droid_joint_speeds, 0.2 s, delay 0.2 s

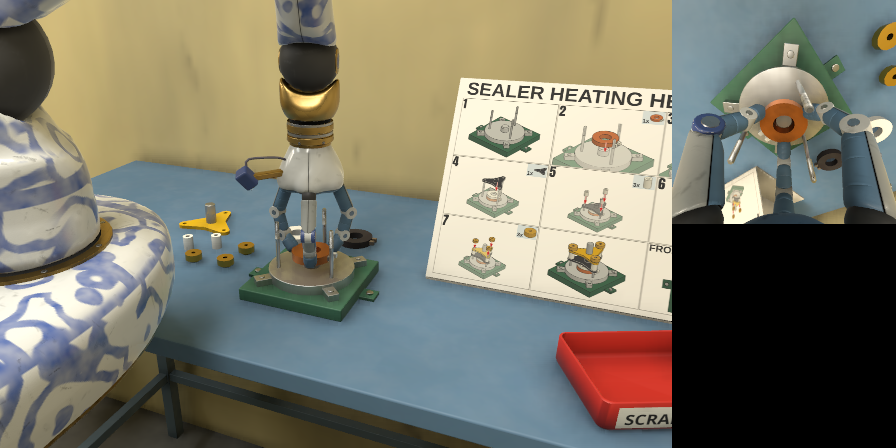R joints 52 37 31 128 -45 26 -5, 378 -149 60, 0 0 -100, 94 35 0, 48, tips 0 -32 146, 28 16 147, -28 16 146. Torso joints 583. Base. Camera -280 -458 404, 85 35 -39, 38 -92 0

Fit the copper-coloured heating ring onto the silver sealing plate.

[-0.08, 0.07, -0.10, -0.01, -0.07, -0.07, 0.06, 0.77, 0.000, 0.000, 0.000, 0.000, 0.000, 0.000, 0.000, 0.000, 0.000, 0.000, 0.000, 0.000, 0.00]
